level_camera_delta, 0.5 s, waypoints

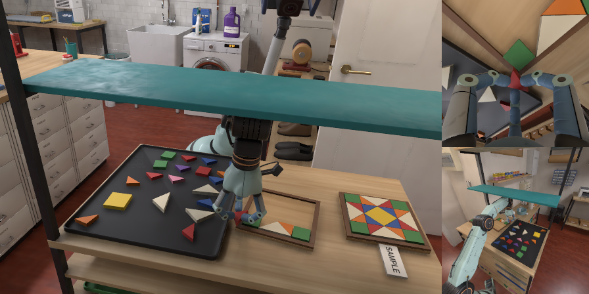R 61 507 611, -4 100 3, -8 3 -100, 19, tips 0 -18 132, 15 9 132, -15 8 132. Base. Camera 547, 2 47 88, 100 -4 0

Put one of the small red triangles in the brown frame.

R568505514498556503485t500504497i493496496m507497496 B500500500
